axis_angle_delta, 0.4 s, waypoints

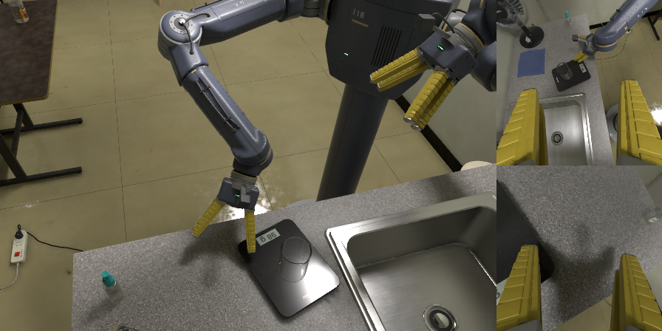R 721 -50 956, 69 13 -71, 41 -88 23, 110. L 436 160 1304, 56 -41 -72, -66 -75 -9, 110. Camera 1100 272 1794, -55 -37 -74, -58 82 2

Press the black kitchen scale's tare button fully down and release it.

right position: 0.0 0.0 0.4; rotation: -0.92 -0.11 -0.38 0.3; gripper: 11.0
left position: 0.0 0.0 0.0
